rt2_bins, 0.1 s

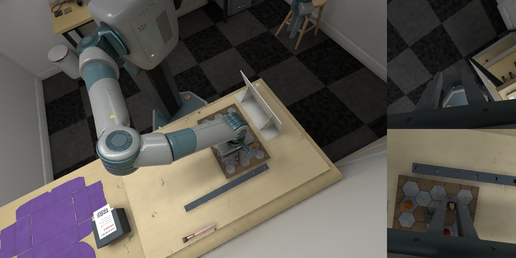R 670 -178 918, 19 -9 -98, -44 -90 0, 20. L 519 538 977, 1 -1 -100, 64 -77 1, 42. Base. Camera 720 -364 1700, -34 22 -91, 77 63 -14

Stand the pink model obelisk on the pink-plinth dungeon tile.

0 128 128 127 128 128 128 255 128 128 128 128 128 128 171 128 128 128
